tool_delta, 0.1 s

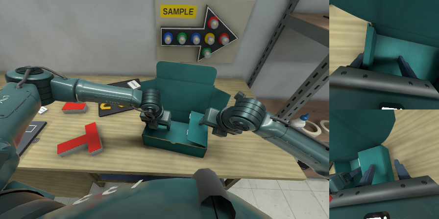R 169 413 317, -9 86 51, 94 24 -23, 56. L -26 492 375, 9 96 26, 97 -2 -26, 80. Base. Head 15 46. Camera 508, 0 72 70, 100 0 0

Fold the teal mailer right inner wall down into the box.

R497496516489503494501 L496499510503499501501 B500500500 E499500
